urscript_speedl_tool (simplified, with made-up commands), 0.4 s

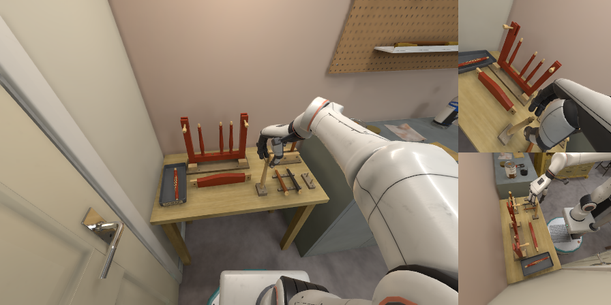R 160 464 491, 0 100 1, -39 -1 92, 36, tips 21 38 177, 34 95 178, 9 95 178, -14 57 93, -30 56 85. Base. Head 0 41. Camera 680, 0 66 75, 100 0 0

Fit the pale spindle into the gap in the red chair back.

speedl(in_tool([0.006, -0.003, 0.034, 0.02, 0.01, 0.00]), a=5)
rq_move(218)
set_thumb([0.000, 0.019, 0.000])
set_index([0.002, -0.028, 0.002])
set_middle([-0.002, -0.022, 0.000])
set_ring([0.000, 0.000, 0.000])
set_little([0.000, 0.000, 0.000])
set_base([0.000, 0.000, 0.000])
set_head([0.00, 0.00])
